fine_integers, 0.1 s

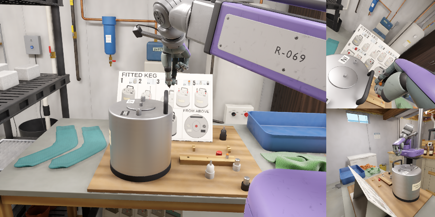R 537 361 322, 3 -1 -100, 99 -11 3, 0, tips 15 39 122, 24 53 121, 6 54 123, -8 29 66, -17 31 59. Base. Camera -218 324 490, 94 7 -32, 8 -100 3
53665,36099,32175,23252,20732,309,0,1548,3926,12174,2403,5340,12079,560,5449,12292,-805,2888,6614,-1710,3090,5897,0,0,0

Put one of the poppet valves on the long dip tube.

50651,40799,32088,23148,20773,437,0,1617,4576,11954,2327,5085,12017,557,5084,12138,-862,2905,6432,-1608,3101,5975,-2,-19,0
